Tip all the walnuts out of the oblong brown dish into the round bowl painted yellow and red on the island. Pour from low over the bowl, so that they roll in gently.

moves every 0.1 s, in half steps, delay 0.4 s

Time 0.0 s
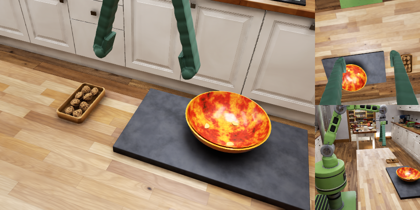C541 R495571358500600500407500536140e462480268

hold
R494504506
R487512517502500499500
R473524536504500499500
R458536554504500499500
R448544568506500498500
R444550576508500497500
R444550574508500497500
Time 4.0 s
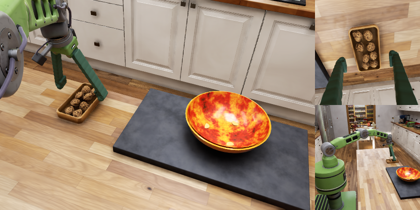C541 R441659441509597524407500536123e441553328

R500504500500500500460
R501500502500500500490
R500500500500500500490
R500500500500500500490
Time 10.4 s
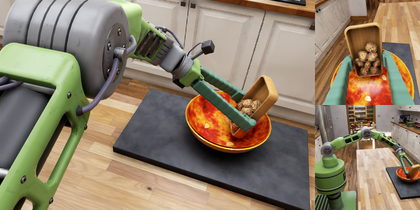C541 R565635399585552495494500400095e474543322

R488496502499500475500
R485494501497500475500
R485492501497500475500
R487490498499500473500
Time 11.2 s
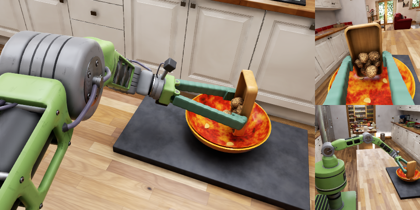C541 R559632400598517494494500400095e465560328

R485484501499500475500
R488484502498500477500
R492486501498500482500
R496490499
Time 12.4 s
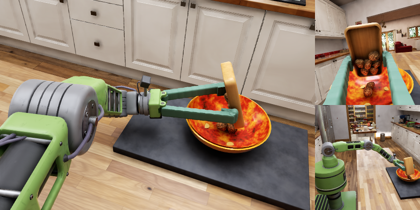C541 R554627400599488494494500400095e462578330

R493492498502500493500
R483484500499500485500
R477480502498498482500
R475478501499500479500
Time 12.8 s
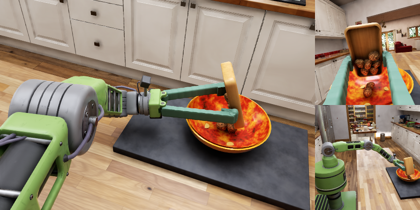C541 R554627400599488494493500400095e462578330

R477478500499500481500
R482484502498500484500
R490490502
R496498499501500496500
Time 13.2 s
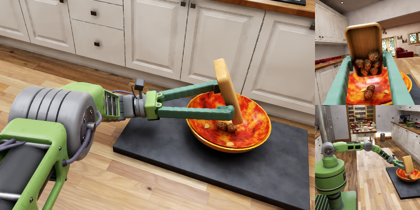C541 R550623400597476494494500400095e461584330

R500498500
hold
hold
hold
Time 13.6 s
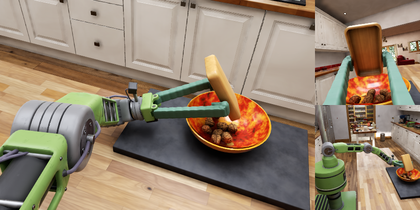C541 R548621401595469494494500400095e460588329

hold
hold
hold
hold
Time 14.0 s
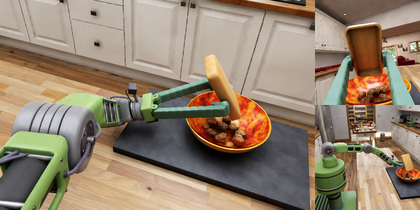C541 R548621401595469494494500400095e460588329

hold
hold
hold
R497488499506502504500
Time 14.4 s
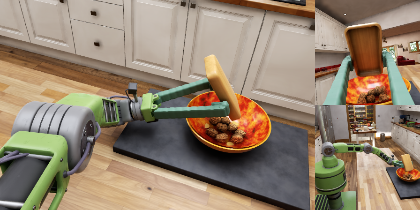C541 R548621401595469494494500400095e460588329

R493474498512506509500
R480460497520510514500
R466454495528514518500
R452458492530516519500
R444468486528516519500
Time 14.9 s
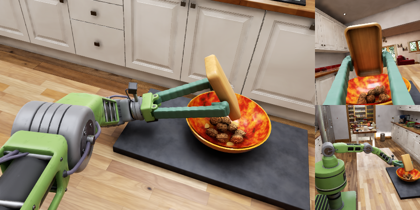C541 R547618400595472491492504400095e459586330

R439480484528516519500
R438486482530516519500
R437494480530516517500
R439498480528516518500
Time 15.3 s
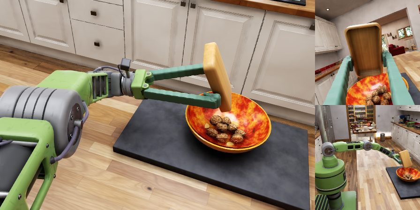C541 R539611399597487478481521404095e453578331

R439500480528516519500
R439504480530518519500
R438506482530518519500
R441510485528516519500
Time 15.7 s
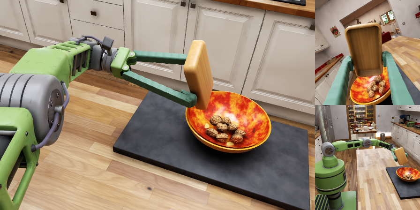C541 R525608395594507466466538414095e447574331

R441512490528516519500
R440514492529516521500
R440516498529516521500
R439516503531516521500
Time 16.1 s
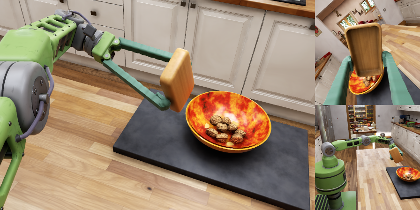C541 R510610391586531459448551431095e443566330

R440518509530516519500
R440520516528516519500
R440522522529516521500
R439524526529516521500
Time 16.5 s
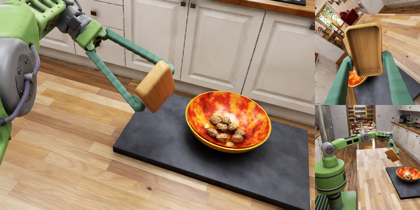C541 R498613391576550459435555447095e441557329

R440526533531516521500
R440528539530514519500
R439528543530514519500
R439530548529516521500
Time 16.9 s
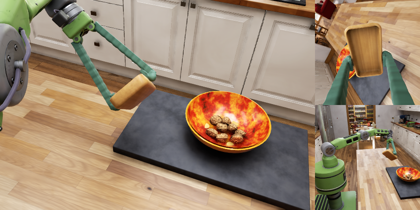C541 R483618395560572465420553472095e440554328

R440534556529516521500
R443538561531514521500
R442538564530514519500
R443538565531514521500
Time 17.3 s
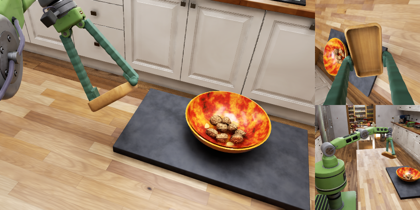C541 R471624403548584475412547490095e440552328

R446546573531514521500
R450546573531514521500
R454552572533516520500
R458556573533516520500
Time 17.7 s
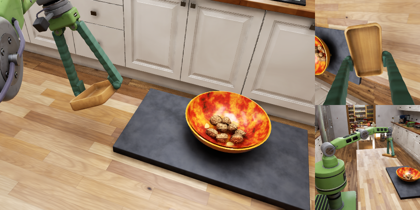C541 R458632416532594490406533510095e439553328

R465564568530514519500
R471572562525510516500
R483570540519506510500
R492560520510502505500
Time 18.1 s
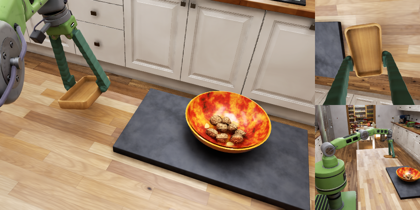C541 R446645433517598512405513529095e440553328

R498540507
R503528501
R502516499500500500500
hold
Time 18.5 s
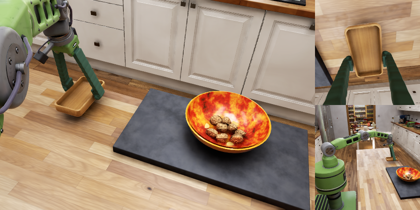C541 R442659442510597524407500536095e440557329

hold
R500500500500500500517
hold
hold
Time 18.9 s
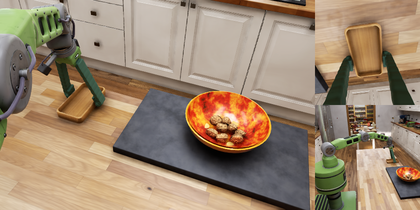C541 R442663443509597524407500536095e441559329

hold
hold
hold
R500498500500500500529
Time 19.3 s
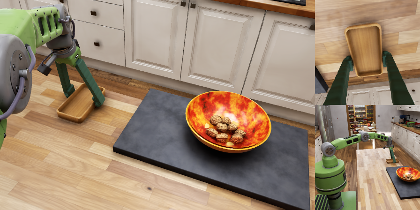C541 R442663443509597524407500536097e441559329

R500486500
R500468500
R500442500
R500420500
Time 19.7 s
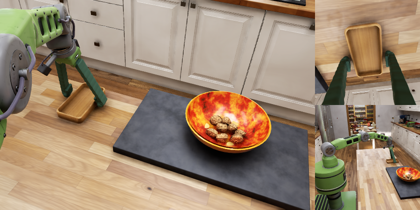C541 R442663443509597524407500536116e441559329

R499408498
R499414498
R500436500
R500458500
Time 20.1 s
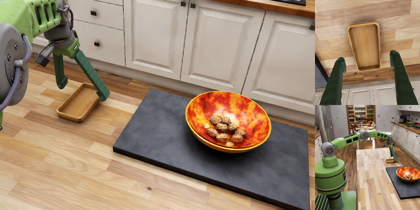C541 R442649443509596525407500536140e441552328

R500480500
hold
hold
hold
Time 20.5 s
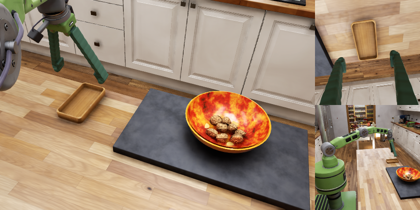C541 R442636443509597524407500536140e441546327

hold
hold
hold
hold
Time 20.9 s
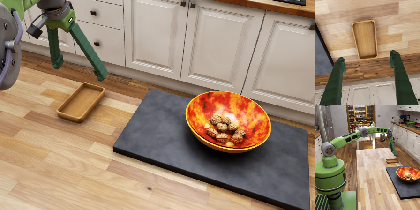C541 R442636443509597524407500536140e441547327

hold
hold
hold
hold
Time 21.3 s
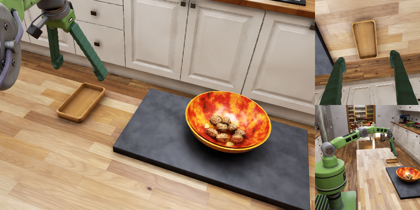C541 R442636443509597524407500536140e441547327

hold
hold
hold
hold
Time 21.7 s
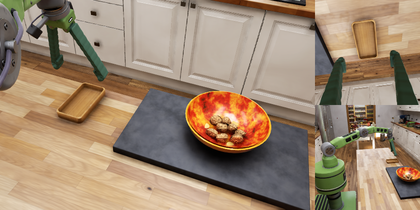C541 R442636443509597524407500536140e441547327

done
